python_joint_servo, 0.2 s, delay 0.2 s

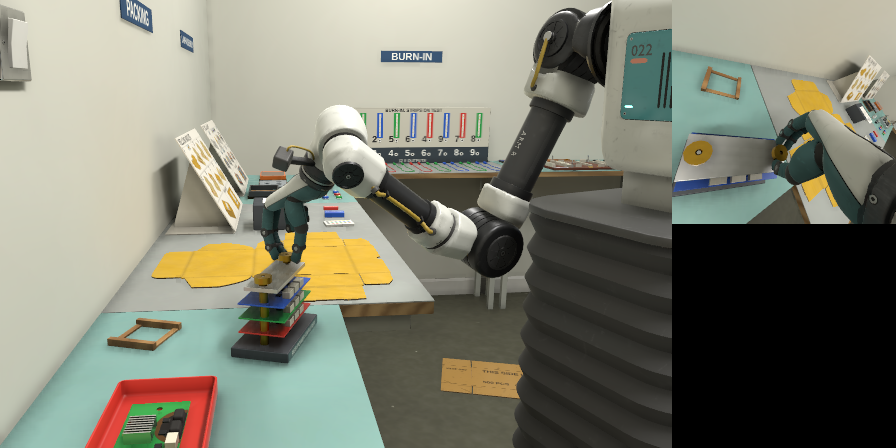R joints 16 9 111 -26 -107 54, 430 -365 930, -1 0 -100, 39 -92 0, 22, tips 14 28 125, 24 65 125, 6 64 125, -10 42 56, -22 41 51. Torso joints 364. Base. Camera 757 500 1190, -42 -88 -22, -90 43 0
arm.servo_j([0.282, 0.161, 1.931, -0.454, -1.875, 0.941])
arm.gripper.move(0.022)
arm.move_thumb(0.014, 0.028, 0.125)
arm.move_index(0.024, 0.065, 0.125)
arm.move_middle(0.006, 0.064, 0.125)
arm.move_ring(-0.010, 0.042, 0.056)
arm.move_little(-0.022, 0.041, 0.051)
torso.move(0.364)
base.move(0.000, 0.000, 0.000)

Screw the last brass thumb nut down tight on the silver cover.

arm.servo_j([0.048, 0.581, 2.166, 0.268, -1.566, 0.613])
arm.gripper.move(0.036)
arm.move_thumb(0.014, 0.021, 0.125)
arm.move_index(0.024, 0.072, 0.125)
arm.move_middle(0.006, 0.072, 0.126)
arm.move_ring(-0.010, 0.040, 0.062)
arm.move_little(-0.022, 0.040, 0.054)
